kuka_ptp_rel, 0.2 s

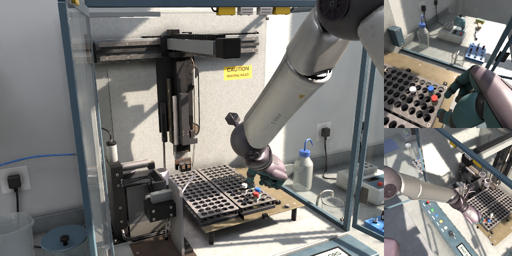R joints -60 44 -10 93 116 -37 -23, 518 394 101, 34 38 -86, 75 -67 0, 11, tips 15 29 124, 15 65 125, 6 44 74, -10 40 66, -21 39 60. Torso joints 811. Camera -308 236 496, 89 36 -28, 37 -93 -3

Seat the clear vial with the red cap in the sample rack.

PTP_REL {A1 0.93, A2 1.84, A3 0.09, A4 -1.89, A5 0.08, A6 0.31, A7 -0.34}
GRIP(11.0)
